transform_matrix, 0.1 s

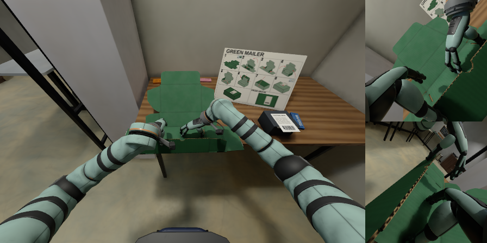R 553 -48 793, 1 2 -100, 9 100 2, 81, tips 14 -8 103, 18 88 105, 4 90 105. L 520 83 850, 19 -2 -98, -98 9 -19, 81, tips 13 7 104, 18 -89 104, 4 -89 105. Base. Head 0 34. Camera 199 0 1278, 68 0 -73, 0 -100 0
right matrix: -0.996 0.092 0.009 0.553 0.092 0.996 0.020 -0.048 -0.008 0.021 -1.000 0.793; gripper: 0.081; thumb: 0.014 -0.008 0.103; index: 0.018 0.088 0.105; middle: 0.004 0.090 0.105
left matrix: -0.090 -0.979 0.185 0.520 -0.996 0.088 -0.018 0.083 0.001 -0.186 -0.983 0.850; gripper: 0.081; thumb: 0.013 0.007 0.104; index: 0.018 -0.089 0.104; middle: 0.004 -0.089 0.105
base: 0.000 0.000 0.000
head: -0.002 0.595

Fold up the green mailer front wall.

right matrix: -0.997 0.083 0.000 0.551 0.083 0.997 0.000 -0.048 0.000 0.000 -1.000 0.786; gripper: 0.069; thumb: 0.014 -0.005 0.103; index: 0.018 0.089 0.105; middle: 0.006 0.084 0.107
left matrix: -0.125 -0.982 0.145 0.491 -0.992 0.124 -0.015 0.080 -0.003 -0.146 -0.989 0.842; thumb: 0.014 0.004 0.105; index: 0.018 -0.089 0.105; middle: 0.004 -0.090 0.105
